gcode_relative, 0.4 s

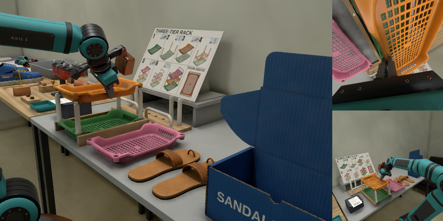R 404 91 936, 35 42 -84, -22 90 37, 4. Base. Camera 91 -925 1195, 44 85 -29, 89 -46 1

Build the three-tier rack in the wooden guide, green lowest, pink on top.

G91 G1 X-0.1 Y-1.0 Z-1.6 A0.0 B0.0 C0.0 S0.1
